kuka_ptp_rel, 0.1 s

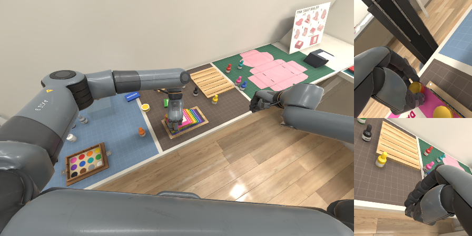R joints 43 100 -72 128 40 -35 67, 521 -322 154, 1 1 -100, 100 8 1, 0, tips 16 41 123, 24 52 125, 6 50 124, -13 41 61. L joints 71 35 -79 86 115 -91 -111, 457 47 82, -4 0 -100, 99 14 -4, 19, tips 19 -30 123, 25 -66 125, 6 -64 124, -14 -42 57. Torso joints 697. Base. Head 4 56. Camera 121 4 639, 56 4 -83, 7 -100 0

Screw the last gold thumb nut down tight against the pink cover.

R: PTP_REL {A1 -0.01, A2 0.01, A3 -0.01, A4 -0.04, A5 0.01, A6 0.06, A7 -0.02}
L: PTP_REL {A1 -0.03, A2 -0.05, A3 0.05, A4 -0.04, A5 -0.05, A6 -0.04, A7 0.03}
L: GRIP(19.2)
L: SET_thumb({thumb_x 0.2, thumb_y 2.1, thumb_z 0.0})
L: SET_index({index_x 0.0, index_y -2.4, index_z 0.1})
L: SET_middle({middle_x 0.0, middle_y -1.9, middle_z 0.0})
